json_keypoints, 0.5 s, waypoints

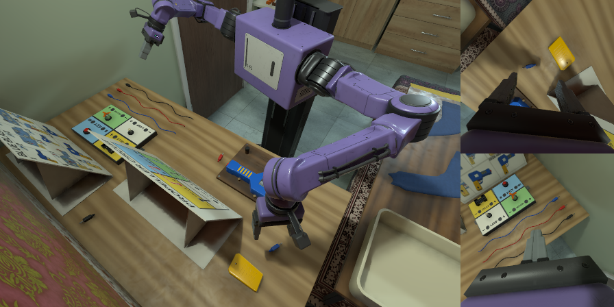R 439 -402 207, 61 -9 -79, -15 -99 0, 0. L 506 473 139, 5 9 -99, 85 -53 -1, 78. Base. Camera 725 572 707, -39 -50 -78, -79 61 1
{"right": {"points": [366.2, -390.8, 301.6, 440.7, -392.0, 207.0, 437.6, -411.8, 207.0]}, "left": {"points": [500.4, 462.4, 258.5, 547.9, 447.0, 138.8, 464.6, 499.4, 139.5]}, "base": [0.0, 0.0, 0.000]}

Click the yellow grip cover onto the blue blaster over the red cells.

{"right": {"points": [366.6, -391.0, 301.4, 440.9, -392.1, 206.7, 437.9, -412.0, 206.7]}, "left": {"points": [590.0, 493.1, 193.2, 637.7, 504.1, 73.1, 541.4, 484.0, 73.3]}, "base": [-0.1, 0.0, 0.000]}
